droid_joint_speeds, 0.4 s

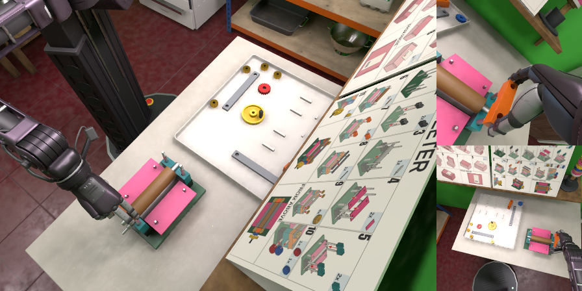R joints 88 127 -100 105 80 -43 15, 221 -590 170, 0 1 -100, 85 -53 -1, 80, tips 12 -7 104, 20 86 105, 5 86 105, -9 36 47, -18 35 42. Torso joints 670. Base. Camera 489 -757 802, -10 47 -88, 99 13 -4

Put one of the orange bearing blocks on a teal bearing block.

[0.03, -0.05, -0.24, -0.05, -0.11, 0.19, 0.06, 0.19, -0.004, -0.001, 0.000, 0.000, 0.000, 0.000, 0.000, 0.000, 0.000, 0.000, 0.000, 0.000, 0.000, 0.000, 0.000, 0.000, 0.000, 0.000, 0.000]
